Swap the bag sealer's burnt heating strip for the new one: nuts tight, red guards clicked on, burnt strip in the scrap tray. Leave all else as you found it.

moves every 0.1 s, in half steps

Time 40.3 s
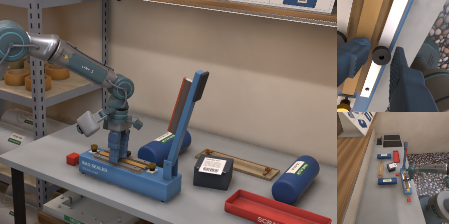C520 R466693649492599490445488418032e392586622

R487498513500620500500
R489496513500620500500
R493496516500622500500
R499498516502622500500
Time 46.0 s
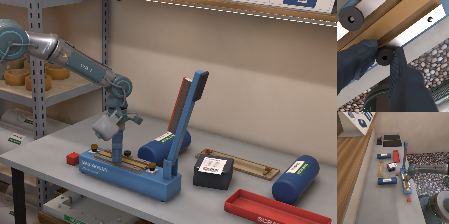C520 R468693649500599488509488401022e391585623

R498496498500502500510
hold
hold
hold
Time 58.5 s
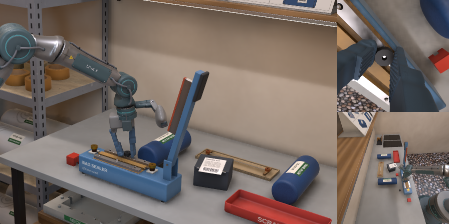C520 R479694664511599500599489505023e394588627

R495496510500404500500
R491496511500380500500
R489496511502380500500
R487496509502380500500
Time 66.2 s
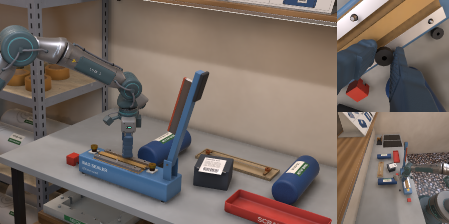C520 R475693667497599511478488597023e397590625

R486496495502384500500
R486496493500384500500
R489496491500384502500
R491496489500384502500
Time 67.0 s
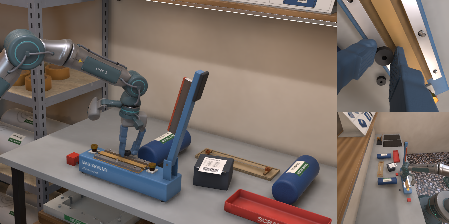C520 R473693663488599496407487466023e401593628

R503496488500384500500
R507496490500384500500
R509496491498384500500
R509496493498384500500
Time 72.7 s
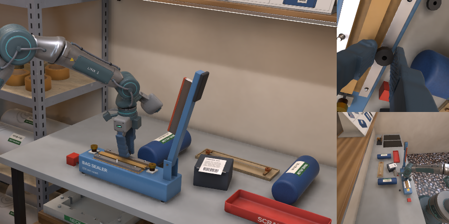C520 R477693667503599511530489595023e396589625

R486496501502384500500
R486496497502386500500
R486496495502386500500
R488496493502384500500
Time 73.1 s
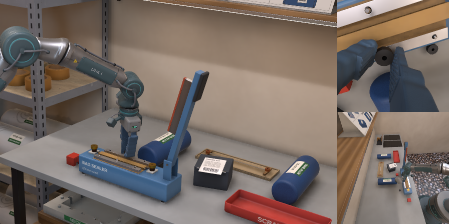C520 R474693667493599510449488585023e398590626

R489496491500384500500
R491496489500384502500
R493496487500384502500
R497496486500384500500
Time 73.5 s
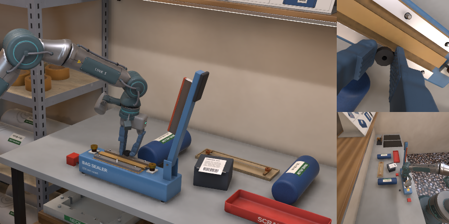C520 R473693665488599502403487518023e400592627

R499496486500384500500
R501496486500384500500
R503496488500384500500
R507496488498384500500
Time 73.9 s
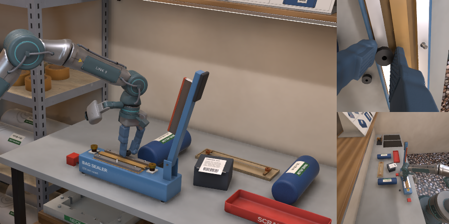C520 R473693662489599493422487439023e400593629

R509496491498384500500
R509496493500386500500
R510496497500386500500
R508496499500410498500
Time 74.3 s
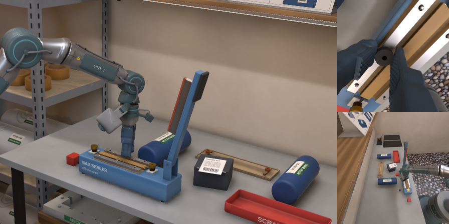C520 R476693661497599488494488401023e399592629

R504496498500454498500
hold
hold
R498496498500500500510
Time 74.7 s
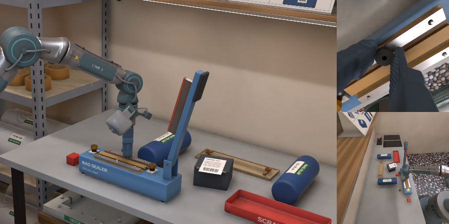C520 R476693661500599488514488402023e398591629

R498496500500500500509
hold
hold
R496496500500510500500
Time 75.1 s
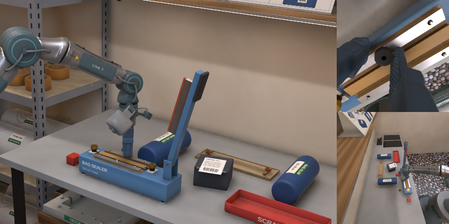C520 R476693661500599488514488402032e398591629

R490496497500550500500
R484498495500594500500
R482498499500616500500
R484498505500620500500
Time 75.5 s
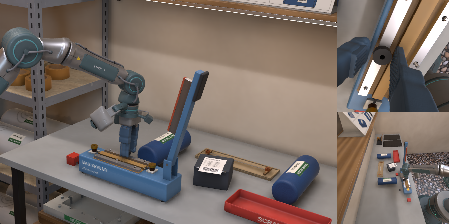C520 R474693661493599490450488415032e399592629

R485496509500622500500
R487498511500622500500
R491498513500622500500
R493498516500620502500
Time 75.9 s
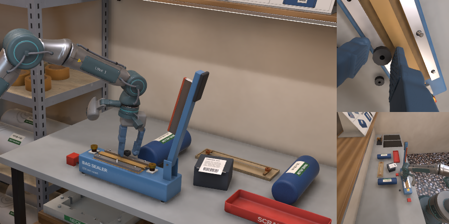C520 R472693664487599498402487486032e400592628

R499496516502620500500
R503496516502620500500
R505496514500620500500
R509498513500620500500
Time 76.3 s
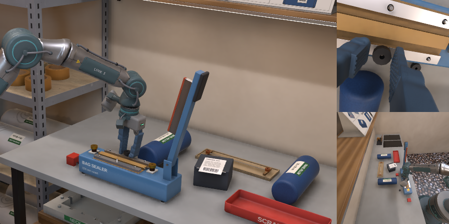C520 R473693667489599507427487567032e400592627

R511496509500622498500
R514496505500622498500
R514496503500620498500
R516498499500620498500
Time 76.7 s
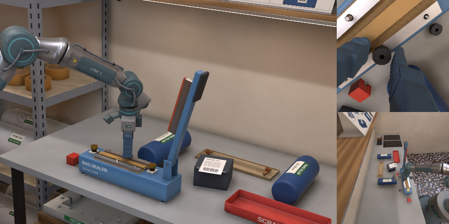C520 R476693668499599512506489599032e398590626

R514496495500620498500
R513496491500620498500
R511496489500622498500
R509498487498622498500
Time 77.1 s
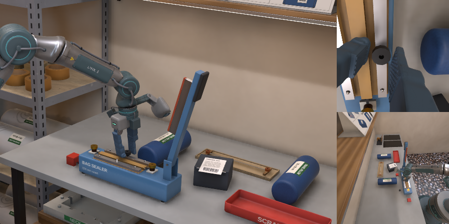C520 R479693667508599507581489558032e395589626

R505498484498620498500
R501498482498620498500
R497496480498622500500
R495496482498616500500
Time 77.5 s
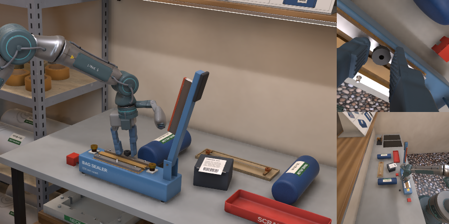C520 R480693663511599497596489475032e395589627

R491498487498592500500
R488498495500562500468
R492496497500532500500
hold
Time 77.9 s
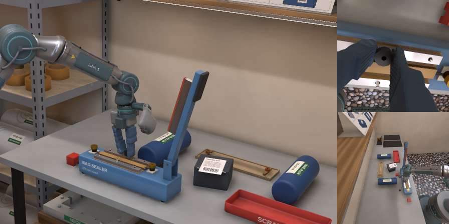C520 R478693662508599493579489440024e395589628

hold
R500496498500490500500
R502496504500450500500
R503496508500406500500
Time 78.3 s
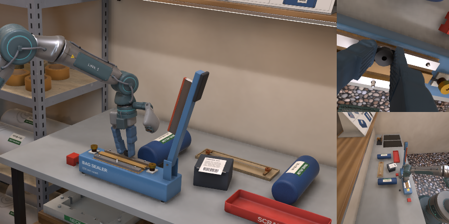C520 R479693663510599494591489460023e395589628

R501496512500384500500
R499496512502380500500
R497496512502380500500
R495496512502382500500
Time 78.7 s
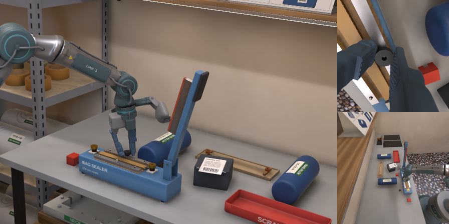C520 R479693666510599505589489544023e394588626

R491496509502382500500
R489496507502380500500
R488496505500380500500
R488496503502380500500
